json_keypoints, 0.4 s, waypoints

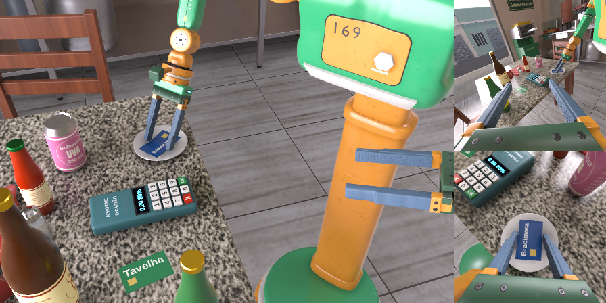R 228 -384 776, 53 3 -85, 6 -100 0, 54. L 295 85 998, 27 -94 -20, -96 -25 -15, 80. Camera 732 191 1402, -60 -45 -66, -60 80 -1
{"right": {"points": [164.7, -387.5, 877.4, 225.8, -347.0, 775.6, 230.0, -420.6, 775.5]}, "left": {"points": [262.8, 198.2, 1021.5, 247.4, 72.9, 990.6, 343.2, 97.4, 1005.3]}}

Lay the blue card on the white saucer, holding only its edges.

{"right": {"points": [164.4, -387.4, 878.4, 225.0, -339.2, 776.6, 230.1, -427.7, 776.3]}, "left": {"points": [262.8, 198.3, 1021.4, 247.4, 72.9, 990.6, 343.2, 97.5, 1005.3]}}
